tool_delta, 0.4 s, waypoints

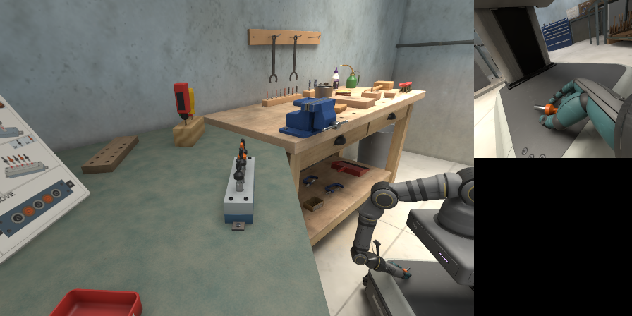R 705 907 774, 80 47 37, 42 0 -91, 16, tips 13 19 104, 13 59 106, 5 36 62. Base. Camera 1167, -2 39 92, 100 4 0

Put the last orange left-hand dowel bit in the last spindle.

R500500500500500500490t500506500i501491500m500500500 B500500500
